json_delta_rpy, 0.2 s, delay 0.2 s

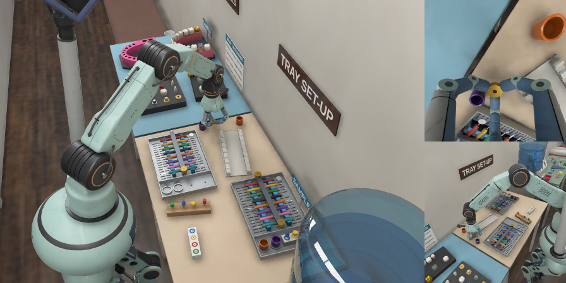R 409 416 27, 1 0 -100, 24 -97 0, 19, tips 0 -19 132, 15 8 132, -15 8 132. Base. Camera 212 -934 1168, 10 73 -67, 99 -16 -2

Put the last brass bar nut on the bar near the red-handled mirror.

{"arm": {"position": {"x": -41.0, "y": -8.7, "z": 14.6}, "rotation": {"roll": 0.7, "pitch": -0.2, "yaw": -1.7}, "grip": 0.03}}
